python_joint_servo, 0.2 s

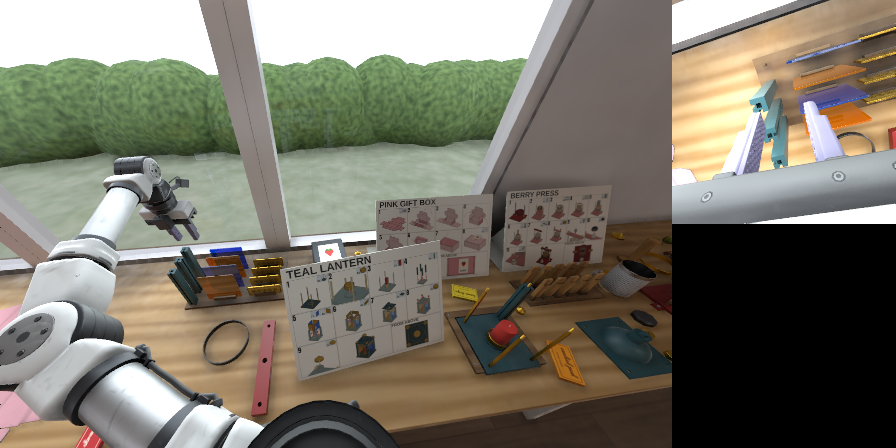R joints -66 94 79 62 91 93 7, 801 369 230, 15 -1 -99, -6 -100 0, 40. Torso joints 672. Base. Head -7 39. Camera 255 -10 675, 77 -9 -63, -12 -99 0
arm.servo_j([-1.153, 1.633, 1.382, 1.088, 1.586, 1.617, 0.125])
arm.gripper.move(0.040)
torso.move(0.672)
base.move(0.000, 0.000, 0.000)
head.move(-0.122, 0.679)

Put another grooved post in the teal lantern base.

arm.servo_j([-1.108, 1.630, 1.402, 0.951, 1.605, 1.597, 0.174])
head.move(-0.124, 0.679)
